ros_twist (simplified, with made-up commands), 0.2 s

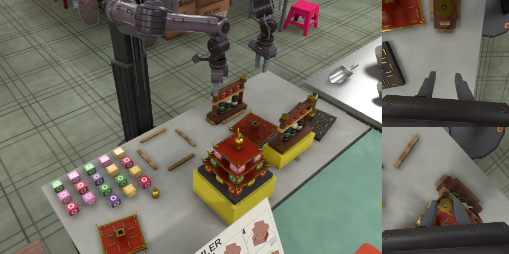R 453 -123 986, 0 0 -100, -46 89 0, 32. L 551 135 988, 0 0 -100, -90 44 0, 38. Base. Camera 933 -1152 1812, -37 64 -67, 86 50 0

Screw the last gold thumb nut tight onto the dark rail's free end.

right_twist: {linear: {x: -0.002, y: -0.006, z: 0.071}, angular: {x: 0.00, y: 0.00, z: 0.00}}
right_gripper: {position: 0.060}
left_twist: {linear: {x: 0.000, y: 0.000, z: 0.000}, angular: {x: 0.00, y: 0.00, z: 0.00}}
left_gripper: {position: 0.038}
cmd_vel: {linear: {x: 0.000, y: 0.000}, angular: {z: 0.00}}
